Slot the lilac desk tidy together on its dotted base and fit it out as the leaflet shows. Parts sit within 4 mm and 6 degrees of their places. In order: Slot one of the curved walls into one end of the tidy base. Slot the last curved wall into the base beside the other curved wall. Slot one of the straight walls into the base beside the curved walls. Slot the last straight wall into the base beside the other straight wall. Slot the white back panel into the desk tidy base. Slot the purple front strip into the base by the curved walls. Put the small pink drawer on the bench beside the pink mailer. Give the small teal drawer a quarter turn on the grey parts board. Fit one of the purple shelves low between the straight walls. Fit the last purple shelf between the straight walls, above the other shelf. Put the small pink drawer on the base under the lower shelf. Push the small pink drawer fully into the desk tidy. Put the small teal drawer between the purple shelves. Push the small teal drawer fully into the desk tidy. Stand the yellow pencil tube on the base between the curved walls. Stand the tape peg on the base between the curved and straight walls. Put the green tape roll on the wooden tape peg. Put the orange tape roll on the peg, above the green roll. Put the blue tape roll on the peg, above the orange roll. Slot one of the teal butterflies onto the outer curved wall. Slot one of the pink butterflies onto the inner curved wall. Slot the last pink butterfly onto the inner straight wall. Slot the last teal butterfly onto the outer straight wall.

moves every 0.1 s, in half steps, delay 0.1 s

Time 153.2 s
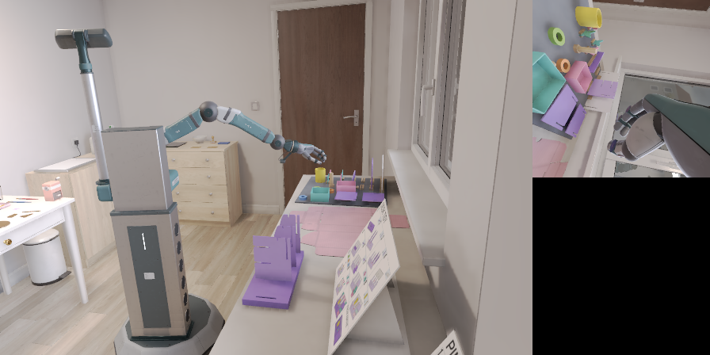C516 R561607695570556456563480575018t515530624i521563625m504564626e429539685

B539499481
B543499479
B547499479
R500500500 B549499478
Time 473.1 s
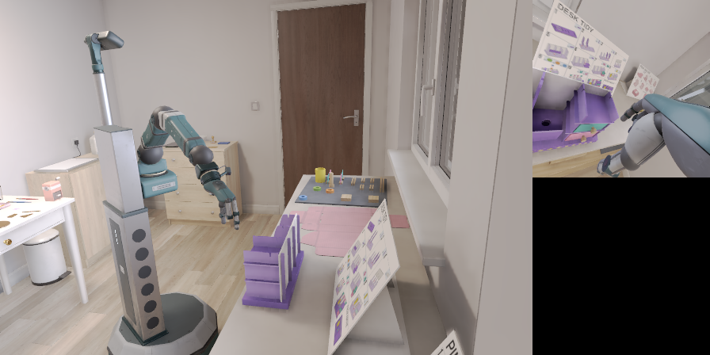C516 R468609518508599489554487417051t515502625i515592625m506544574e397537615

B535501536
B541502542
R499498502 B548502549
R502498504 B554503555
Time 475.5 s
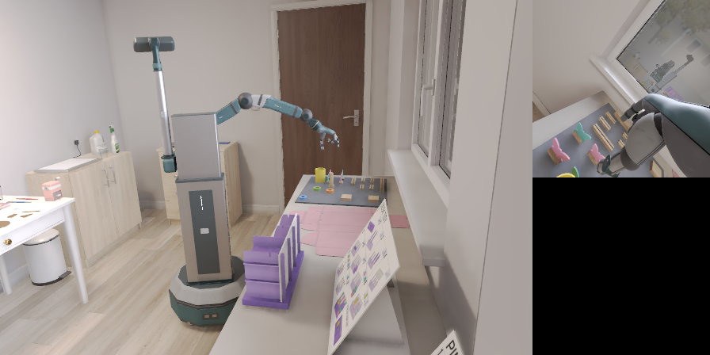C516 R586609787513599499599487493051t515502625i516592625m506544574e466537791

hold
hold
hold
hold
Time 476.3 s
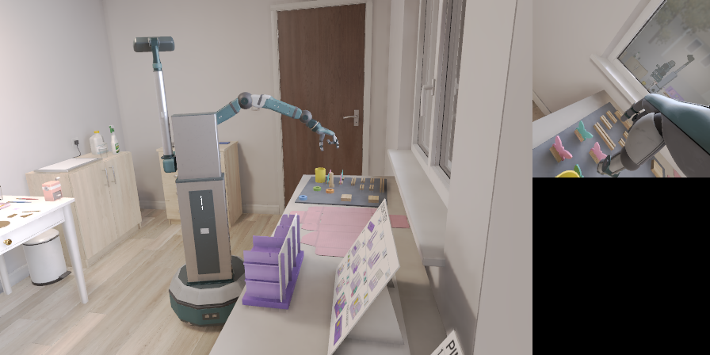C516 R585612788513599499599487493051t515502625i516592625m506544574e465537792

R460566501
R456572500
R456570500500500500500
R464556499
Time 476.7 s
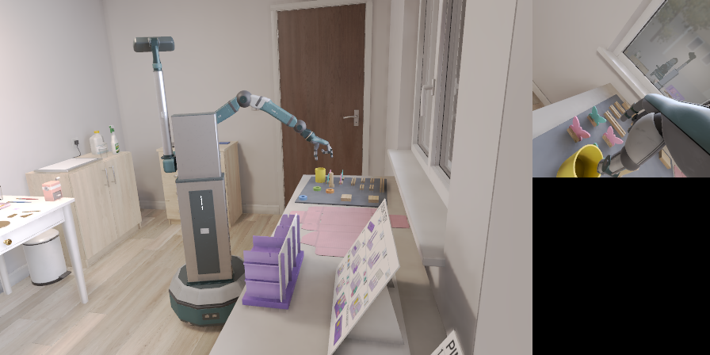C516 R576626788514599499599486493051t515502625i516592625m506544574e464534791

R474540499
R486522500
R494508501500500500500
hold
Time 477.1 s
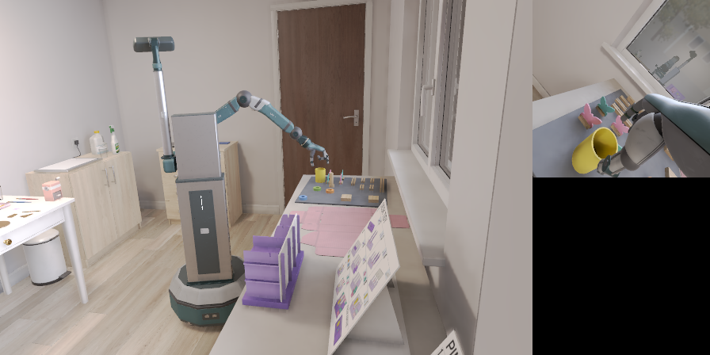C516 R571634788514599499599486493051t515502625i516592625m506544574e464534791

hold
R500520500
R500540500
R500546500
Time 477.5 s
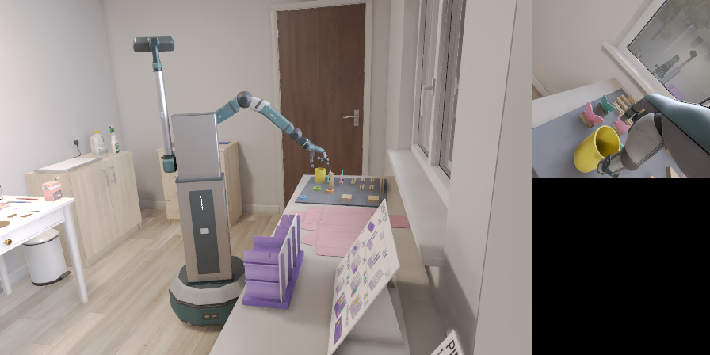C516 R571637788514599499599486493051t515502625i516592625m506544574e464535791

R500540500
R500524500
hold
hold
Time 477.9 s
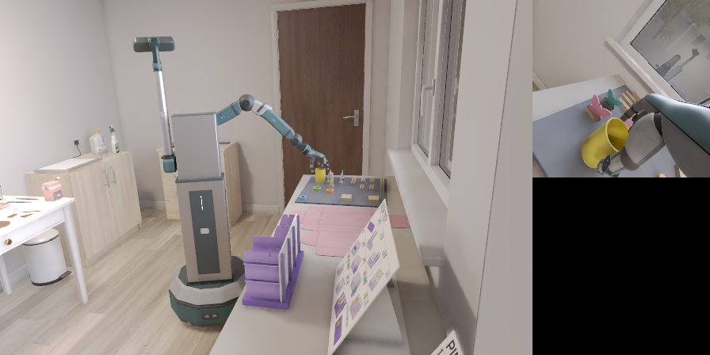C516 R571644788514599499599486493051t515502625i516592625m506544574e467540791

Rt500503500i500495500
hold
Rt500503500i500495500
Rt500503500i500495500
Rt500503500i500495500
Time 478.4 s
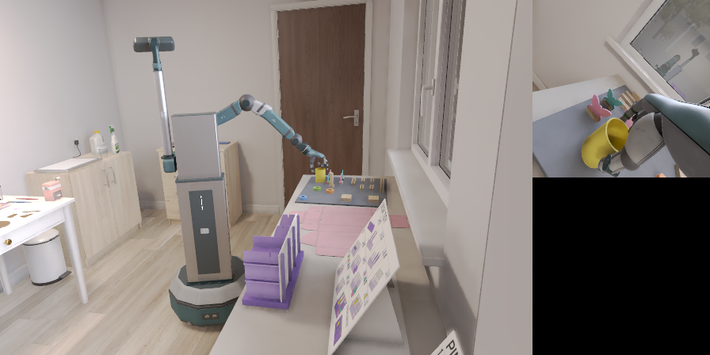C516 R571644788514599499599486493046t515504625i516587625m506544574e467540791

Rt500503500i500495500
Rt500503500i500495500
R500500500t500503500i500495500
Rt500503500i500499500
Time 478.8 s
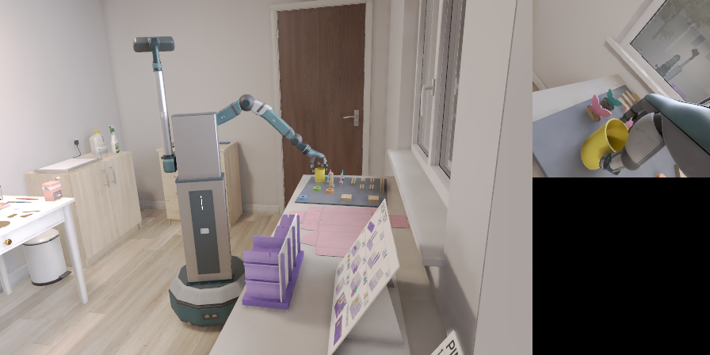C516 R571644788514599499599486493039t515508625i516580626m506544574e467540791

Rt500502500i500497500
Rt500508500i500491499m500500498
Rt501514499i501484498m500500497
Rt501515499m500500497
Rt501517498i502484497m500500497
Rt501517498m500500497
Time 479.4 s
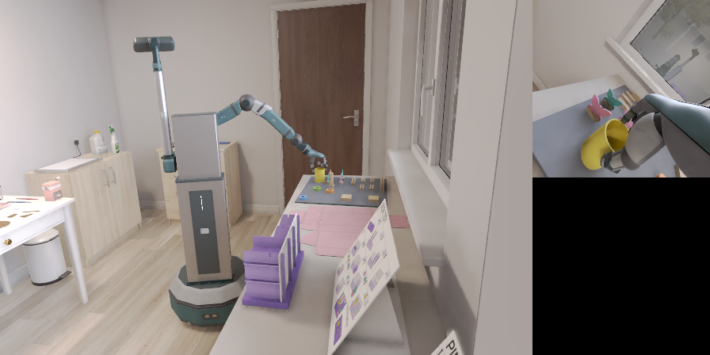C516 R571644788514599499599486493036t515510625i515578625m506544571e467540791

Ri501484497m500500497
Rm500500497
R500496500
R498482499m500500497
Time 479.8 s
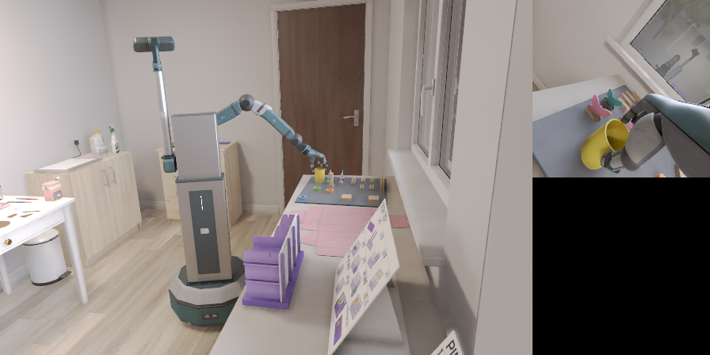C516 R571644788514599499599486493036t515510624i515577625m506544567e467540791

R496464499
R487444501m500500497
R480428501
R477416498
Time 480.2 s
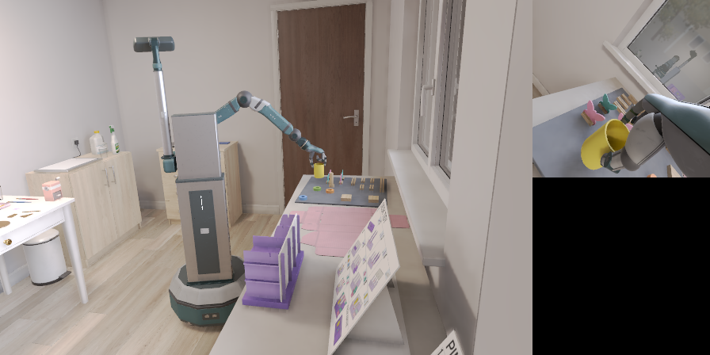C516 R569634788514599499599486493036t515510624i515577625m506544564e464535791

R474410499
R474410499
R476416500
R481430499
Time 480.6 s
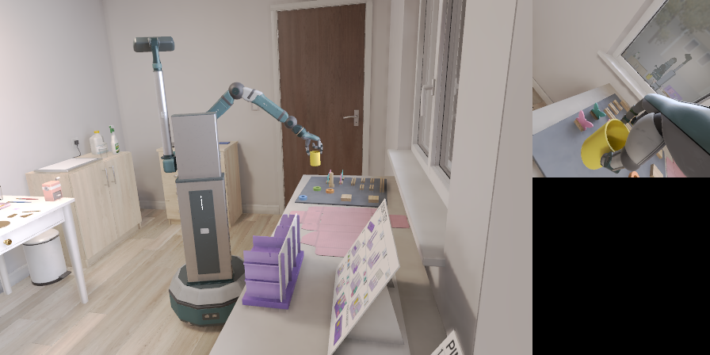C516 R564615787514599499599486493036t515510624i515577625m506544563e454522792

R486450500
R493472500
hold
hold
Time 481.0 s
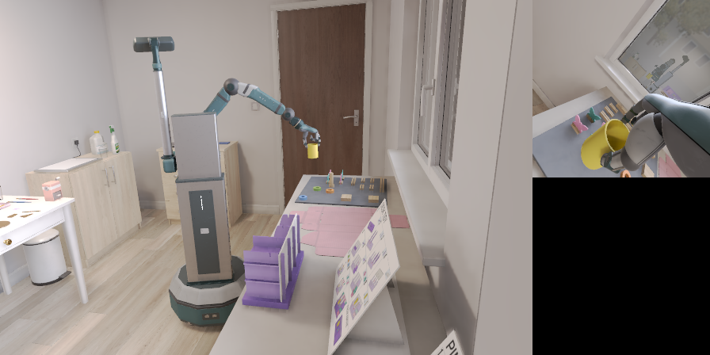C516 R561606787514599499599486493036t515510624i515577625m506544563e447516792

hold
hold
hold
B494500499
B484500497
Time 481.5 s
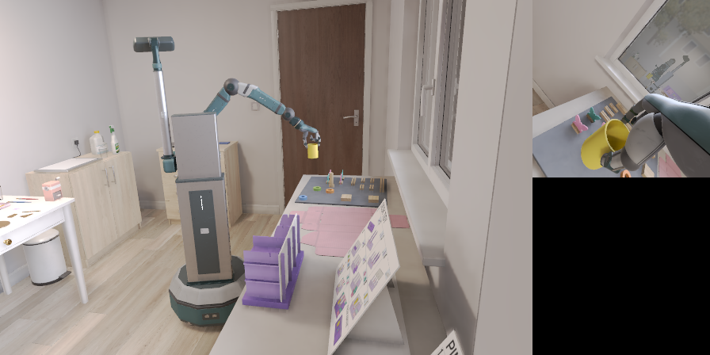C516 R561606787514599499599486493036t515510624i515577625m506544563e447516792

B472500495
Rt500517499m500501500 B461500494
B452500493
B445500491
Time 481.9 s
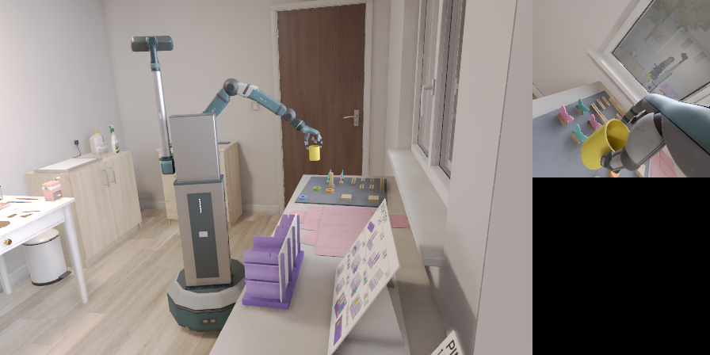C516 R562606770514599498599486491036t515509624i515577625m506545563e448516780

B440500489
B436501487
B436501487
B437501489
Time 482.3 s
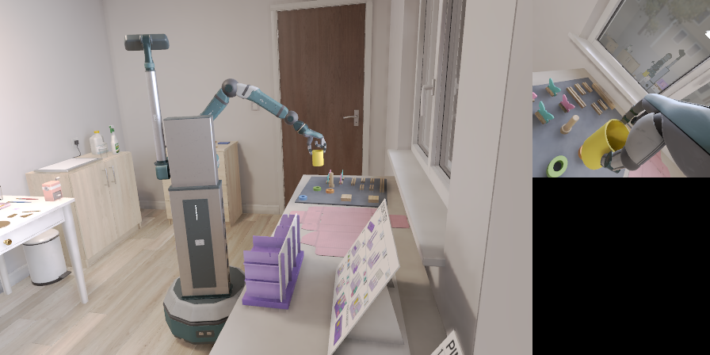C516 R563606742514599498598486488036t515509625i515577625m506545563e450516752

B439500489
B444500489
B452500490
R500500503500500500500 B461500491
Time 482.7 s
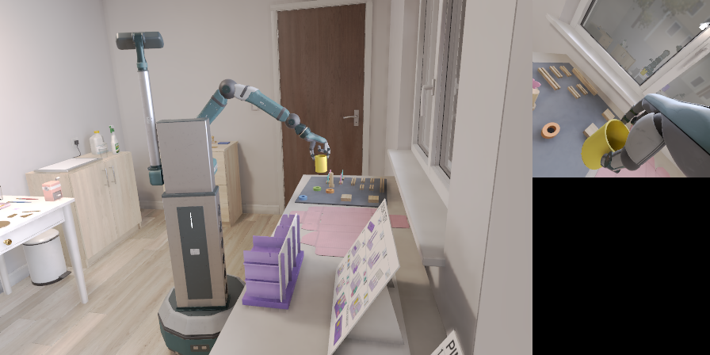C516 R563606706514599498598486484036t515509625i515577625m506545563e450516724

B471500494
B482500496
R499498502 B493500498
B499500493
